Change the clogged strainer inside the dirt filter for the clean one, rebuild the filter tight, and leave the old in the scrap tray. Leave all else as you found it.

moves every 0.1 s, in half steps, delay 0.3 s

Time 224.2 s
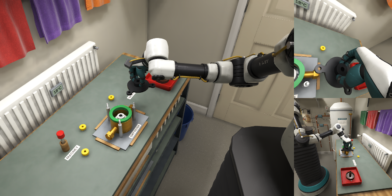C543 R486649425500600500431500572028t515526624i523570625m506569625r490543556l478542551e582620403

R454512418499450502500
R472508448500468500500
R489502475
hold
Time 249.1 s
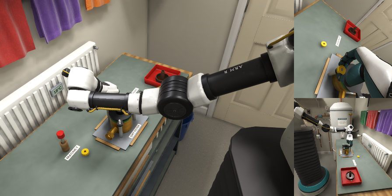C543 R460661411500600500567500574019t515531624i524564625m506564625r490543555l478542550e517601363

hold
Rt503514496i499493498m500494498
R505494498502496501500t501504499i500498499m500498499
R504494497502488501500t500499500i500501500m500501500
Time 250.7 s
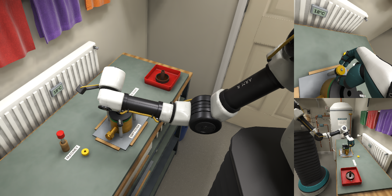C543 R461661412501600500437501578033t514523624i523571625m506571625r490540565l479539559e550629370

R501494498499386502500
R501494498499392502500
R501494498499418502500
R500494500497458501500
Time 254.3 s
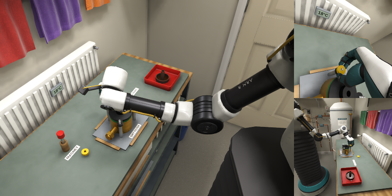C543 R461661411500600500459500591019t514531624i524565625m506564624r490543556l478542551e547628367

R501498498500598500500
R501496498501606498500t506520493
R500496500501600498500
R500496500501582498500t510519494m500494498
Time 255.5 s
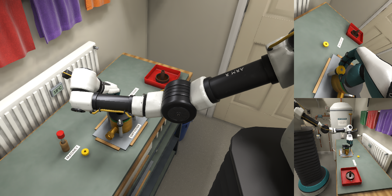C543 R461661411500600500551500586017t509531623i523564625m506564624r490543556l478542551e524610362

R500490500t500497500i500503500m500503500
R501482498t501496500i500505500m500505500
R501474498t504492500i500507500m500507500r500499504l500499503
R504468497500498500500t506492501i500505501
R501468510500484500500t505496501m500503501r500498507l501498506
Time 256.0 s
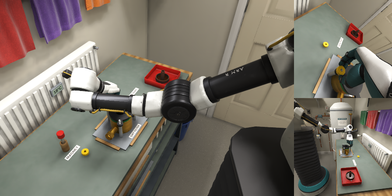C543 R460659412500600500551500586026t509527623i524568625m506568625r490543556l478542551e524610362

R502472526500466500500
R499480552500438500500r500501503l500500503
R497488576499412502500r500500502l500500502
R497502588500396500500r500500502
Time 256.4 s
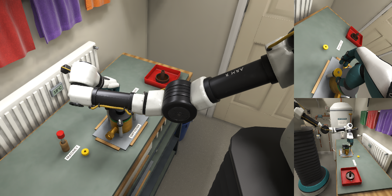C543 R460654415500600500537500593036t514521624i524572626m506572625r490541563l479539557e526612364

R495512591502392501500r500499502
R494528588502392501500l501500501
R493542587499394502500
R496554573499410502500
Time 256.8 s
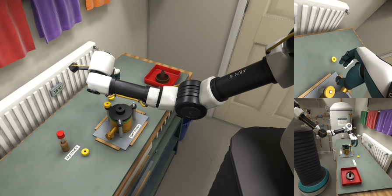C543 R459655430501600500478501598036t515521624i524572626m506572626r490541565l478539559e539619377

R497558555501434503500
R500562530501462503500
R501560510501484503500
R501552498499496502500
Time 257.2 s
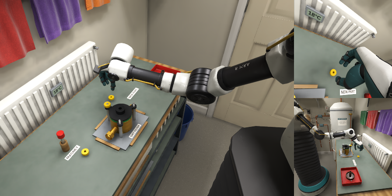C543 R457667446501600500424501565036t515521624i524572626m506572626r490540566l479539559e546617390

R502538497
R502520497
R504506497
hold
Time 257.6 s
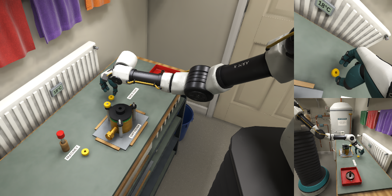C543 R457677447501600500421501561036t515521624i524572626m506572626r490540566l479539559e544616389

hold
hold
R504500497
R505506498
R504516497
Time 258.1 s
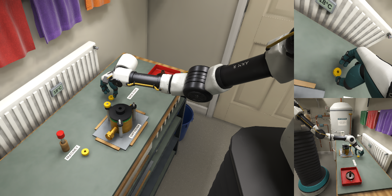C543 R457678447500600500421500562036t515521624i524572626m506572626r490540566l479539559e544616389

R503520499
R502520497
R502514497
R502508497
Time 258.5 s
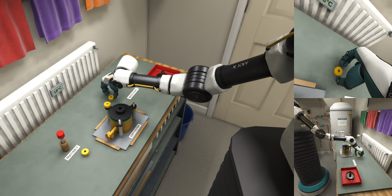C543 R458682447500600500421500562036t515521624i524572626m506572626r490540566l479539559e542615388

hold
R504498497
hold
hold
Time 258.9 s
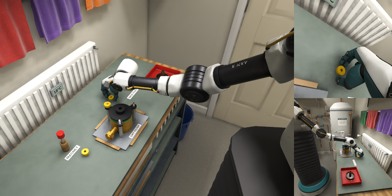C543 R458684447500600500421500562036t515521624i524572626m506572626r490540566l479539559e541614388

Rt500505500i500494500m500494500
hold
Rt500505500i500494500m500494500
Rt500504500i500496500m500496500
Rt500504500
Ri500498499m500498499
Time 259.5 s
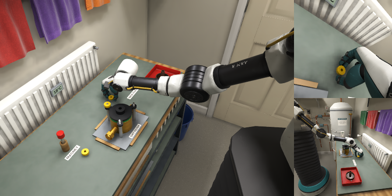C543 R458684447500600500421500562025t515526624i524566626m506566626r490540566l479539559e541614388

Rt501510497i499495498m500495497r500500498l500500499
Rt502516495i499492497m499492496r500500497l500500497
R502492497t502518494i499491497m499491496
R502486497t502518495i499490498m500491497r500500497l501501497
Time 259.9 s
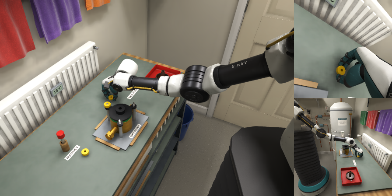C543 R458684447500600500421500562021t515528625i524564625m506564625r490540565l479539559e541615388

R504474497m500490497r500500497
R503460499t501518494i498490497l501501498
R501448498t502519494r500500497l500500498
R502440497l500500498
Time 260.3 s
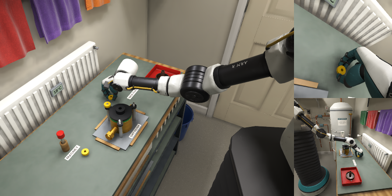C543 R458683447500600500421500562019t515529624i524563625m506564625r490540562l479540556e542615388

R509434491500490500500r500501497l500500498
R520432481500472500500t502520494l500501498
R534434464500442500500
R547436444500412500500r500501499l500501499
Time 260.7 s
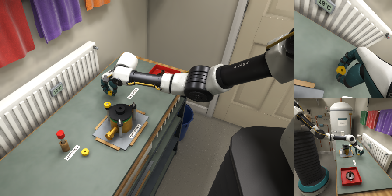C543 R458672447500600500420500560019t515529624i524562625m506563625r490541558l479540553e547617391

R558442432500392500500
R561452426497386501500
R561462426497384501500t501519494i499491497r499501499
R560470426498384499500
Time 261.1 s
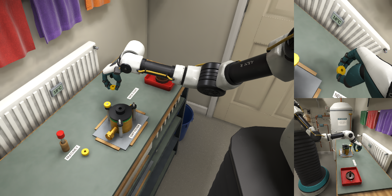C543 R465661440500600501402500522019t515529624i524562625m506563625r490542557l478541551e564615404

R560480426498384499500
R560490426498384499500
R554496436497396501500
R541500450496420500500t502518494i498492497m500491496
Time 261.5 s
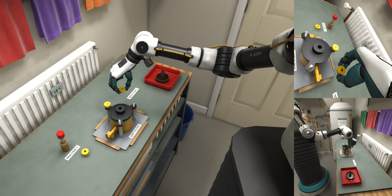C543 R479655424500600502421501439019t514529624i524562625m506564625r489543556l478542551e571607413

R527502467497450498500
R511500483498476499500
Rt502519494m499490496
Rt502520494
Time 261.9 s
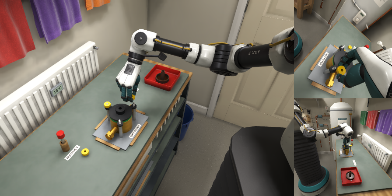C543 R487655414500600500466500406019t514529624i524562625m507564625r489543556l478542551e567608411

Ri498491498
hold
hold
hold
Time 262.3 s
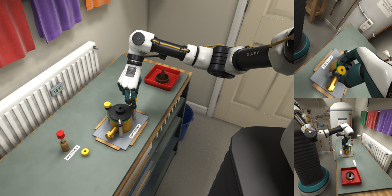C543 R487655413500600500469500405019t515529624i524562625m506564625r489543556l478542551e566609411

R501498498t502518494i499491497m500491496
Rt502517495
Rt502516495i499492497
Rm500492497
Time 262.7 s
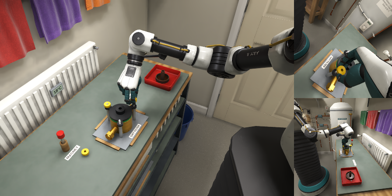C543 R487655413500600500469500405019t515529624i523563626m506564625r489543556l478542551e566609411

Rt501517495
Rt502520494i499491497m499491496
R500500496m499490496
R500502496
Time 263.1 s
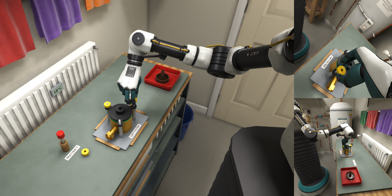C543 R487655413500600500469500405019t515529624i524563625m507564625r489543556l478542551e566609411

R500504496
hold
R502500497
R502500497
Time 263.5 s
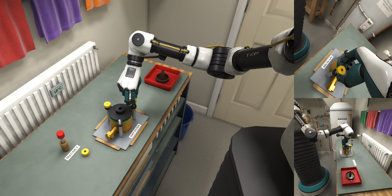C543 R487656413500600500469500405019t515529624i524562625m506563625r489543556l478542551e566609410

hold
R501500498
R501502498
R501504498
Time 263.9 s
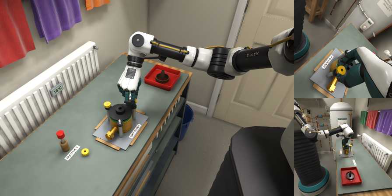C543 R487657413500600500469500405019t515529624i524562625m506563625r489543556l478542551e566610410

hold
hold
hold
R502502497
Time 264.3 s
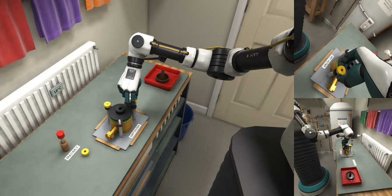C543 R487658413500600500469500405019t515529624i524562625m506563625r489543556l478542551e566610409

R502506497
R501508498
R499506497500502500500
R499504497500514500500
R502500497500530500500
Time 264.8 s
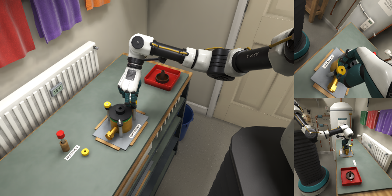C543 R487659413500600500469500405019t515529624i524562625m506563625r489543556l478542551e566611409

R501498498502560501500
R501498498502586501500
R501498498500594500500t501520493i498491497
R501498498500592500500
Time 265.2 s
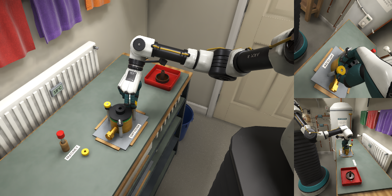C543 R487660413500600500456500410019t515529624i524562625m506563625r489543556l478542551e572610412

R499498497500586500500
R499498497501584503500
R499498497501584503500
R499498497499588502500
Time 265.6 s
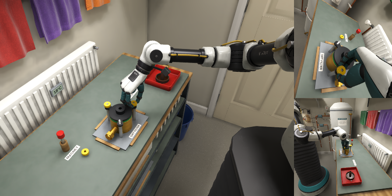C543 R487660413501600501409501459019t514529624i524562625m506564625r489543556l478542551e587606416

R499498497500596500500
R499498497500598500500
R499498497500570500500
R499498497501534498500
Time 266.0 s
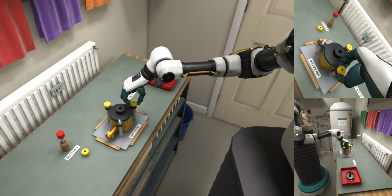C543 R487660413500600500401500517019t514529624i524562625m506564625r489543556l478542551e592617407

hold
hold
hold
hold
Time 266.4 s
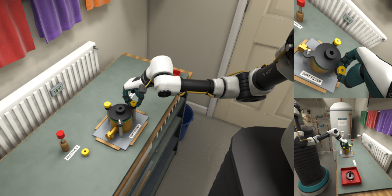C543 R487660413500600500412500547019t513529624i524562625m506564625r489543556l478542551e589625397

hold
R498498499
Rt504519494i498491497
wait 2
Rt502511497i499495499m500494498
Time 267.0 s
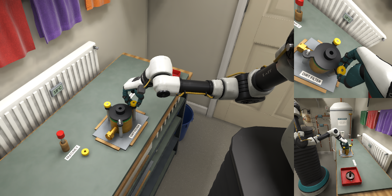C543 R487660413500600500412500547019t514529624i524562625m506564625r489543556l478542551e588625396

R497498498t500501500i500499500m500499500
R476498494t499498500i500502500m500502500
R456498489t500497500i500504500m500505500
R445498497t501496499i500509500m500508500r500499502l500499501
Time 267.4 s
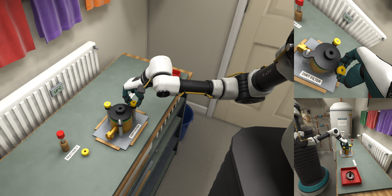C543 R487660413500600500412500547021t514527624i524562625m506564625r489543556l478542551e588625396

R448496512t503501499l501498503
R465498531t501505499i500505500r500498506l501498505
R487498543t499506499r500499504l500500504
R513498542t497506500l500500502
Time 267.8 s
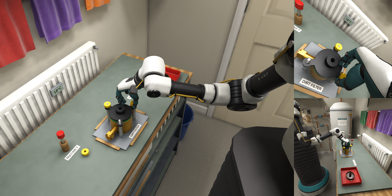C543 R478660413500600500412501547039t517517624i524570625m506571625r490541558l478540553e578629390

R535496531r500500502l500500502
R546498507t495500500
R545498484t496496501r500500502
R531500465t497493501r500500502l501500502
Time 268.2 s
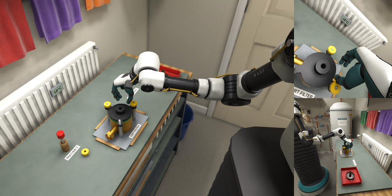C543 R479660420500600500412500547029t517527623i524571625m506572625r490541562l478540556e579625397

R513498452t500491502r500500502
R487498454t503491501r500500502
R466498463t507495501
R455498486t508500500
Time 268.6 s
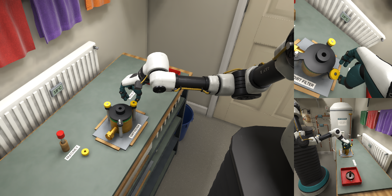C543 R485660415500600500412500547036t508521624i524571625m506572625r490541565l479540559e586625397

R454498509t507505500
R469498531t504506500
R490498543t501507500
R515498538t499505500
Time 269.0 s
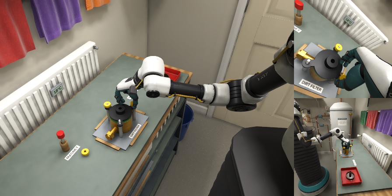C543 R477661413500600500412500547040t518517625i524571625m506572625r490540566l479540559e578629390

R535498528t495503500
R545498505t494500500
R545498484t494496500
R532498463t496493500
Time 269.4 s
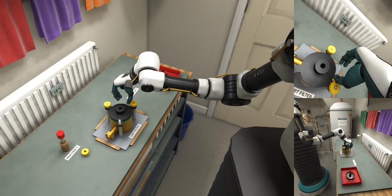C543 R479661420500600500412500547030t520526624i524571625m506572625r490540566l479540559e579625396

R515498451t500490501
R489500450t503491501
R467498461t507494501
R454498484t508499501
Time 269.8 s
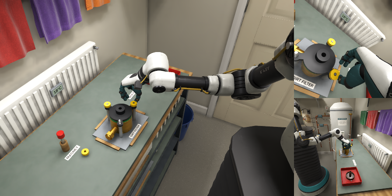C543 R485661417500600500412500547034t508523623i524571625m506572625r490540566l479540559e586625397

R454498509t507504500
R469498531t503506500
R491498541t501506499
R515498538t498505500
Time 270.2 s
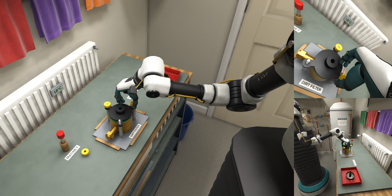C543 R478661413500600500412500547041t517515625i524571625m506572625r490540566l479540559e578629390

R536498529t495504500
R547498506t494501500
R548498483t494497500
R532500463t496494501
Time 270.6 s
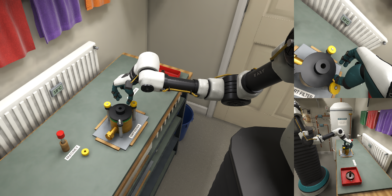C543 R478661420500600500412500547030t520526624i524571625m506572625r490540566l479540559e579625397

R514500450t499491501
R489500450t502491501
R467498461t506494501
R454496484t508499501
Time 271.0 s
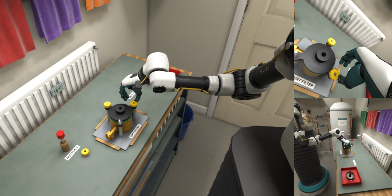C543 R485661416500600500412500547035t508521624i524571625m506572625r490540566l479540559e586625397

R453496506t508505500
R468498528t505508500
R488498542t501510499
R514498540t499507499
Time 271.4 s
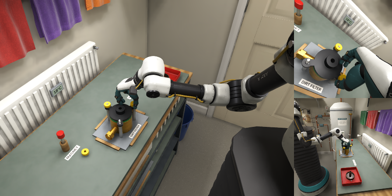C543 R477661413500600500412500547041t518515625i524571625m506572625r490540566l479540559e578629390

R535498528t496504499
R545498505t496501500
R546498482t495497501
R539498458t496494501
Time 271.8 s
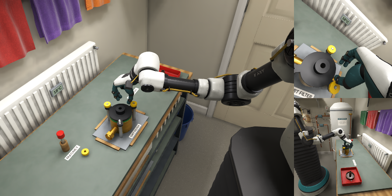C543 R479661421500600500412500547030t519526623i524571625m506572625r490540566l479540559e579625396

R531498444500494500500t500491502
R518500455500460500500t503489502
R507498474500422500500t507491502
R501496494498404499500t502498500
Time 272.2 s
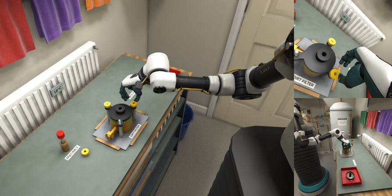C543 R486661416500600501411500546030t509527623i524571625m506572625r490540566l479540559e588624398

R500496500497408501500t501501500
R500498500497412501500
R499496497500416500500t500502500
R497494496500414500500
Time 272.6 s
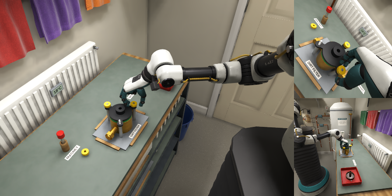C543 R488661413501600501400501491037t515520625i524571625m506572625r490540566l479540559e591611412

R497494496500414500500
R497496496497408501500
R499498497498400499500
R497498496498390499500m501502500
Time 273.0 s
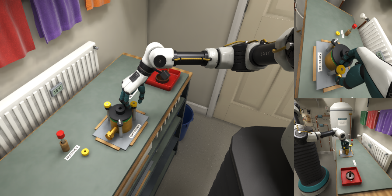C543 R487661414500600501426501433034t515522625i524571625m506571625r490540566l479540559e583607415

R498498495500382500500
R499494493500406500500
R501494494501450498500
R504496497
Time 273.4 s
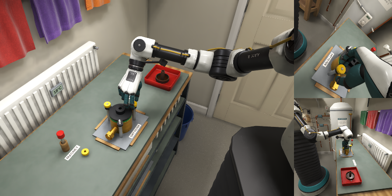C543 R487661414499600500481500402035t515522625i524571625m507572625r490540566l479540559e560611406

R505498498501498498500
hold
R501496498
Rt500506499i500496500m500496500
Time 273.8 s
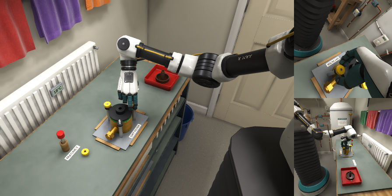C543 R487661413500600500504500400035t515522625i524571625m507572625r490540566l479540559e553611402

hold
R504496497t500505500i500496500m500496500
R504496497500502500500t500503500i500496500m500496500
R505496498500504500500t500503500i500496500m500496500
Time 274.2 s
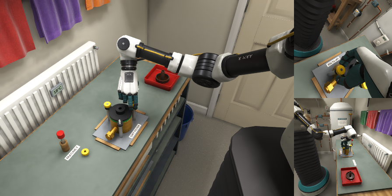C543 R487661413500600500504500400027t515526624i524568625m507569625r490540566l479540559e552611402

R504496497500508500500t500499500i500499500m500498500
R503496499500522500500t501507498i499498499m499498499r500500499
R503498499502560501500t502516496i499494498m499495498r500500497l500500497
R503498499502596501500t502521494i499491498m499493497
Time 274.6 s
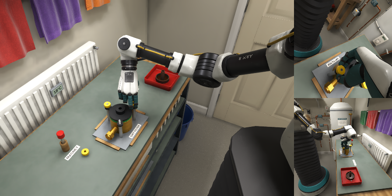C543 R487661413500600500501500400023t515527624i524565625m507565625r490540566l479540559e554611402

R505496496500608500500t503518494i499490497m500493497r500500497l501500497
R505496496499606502500t506518495i498489497m500490497r500500497l501501498
R500496496499598502500t509518495m500489496l501501498
R499496497501590503500r500500497l500500498
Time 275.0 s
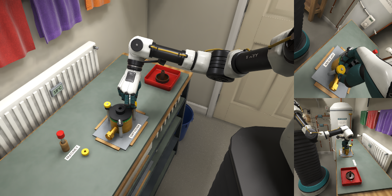C543 R487661414501600501450501413019t510531623i524564625m506566625r490540563l479540556e572610411

R497496498501586503500l500500498
R497496498501584503500t510518494m499488495r500501497l500500498
R496496500501586503500
R497496501502588501500t512518494i497493498r500501498l500501498
